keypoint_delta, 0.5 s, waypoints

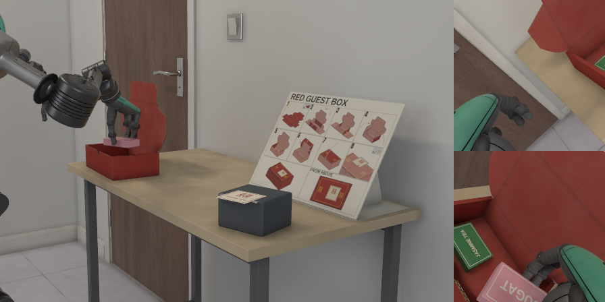R -302 281 1709, 0 100 0, 57 0 82, 45, tips 15 15 124, 24 75 126, 7 75 125, -10 42 56, -22 42 51. L -555 252 1970, 1 100 0, -90 1 -43, 79, tips 15 0 124, 24 -94 125, 7 -94 125, -10 -40 66, -21 -39 59. Base. Camera 1146, 0 18 98, 100 -1 0

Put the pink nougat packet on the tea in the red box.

R446499617497501526508500473t501512499i499494499m500494499r500499501l501499500 L500500500496500499504500502t500500500i500500500m500500500r500500499l500500500 B500500500
